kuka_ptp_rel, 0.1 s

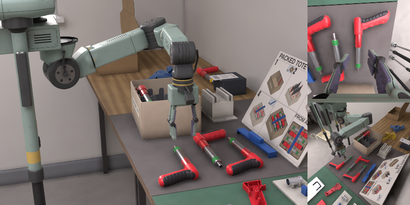R joints -8 106 86 106 74 90 -5, 553 -344 115, 0 1 -100, -100 6 1, 51. Torso joints 618. Base. Camera 102 -1728 695, 24 92 -32, 96 -26 -4

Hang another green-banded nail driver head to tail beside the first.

PTP_REL {A1 0.59, A2 -0.64, A3 1.13, A4 -0.02, A5 0.99, A6 -0.71, A7 -0.36}
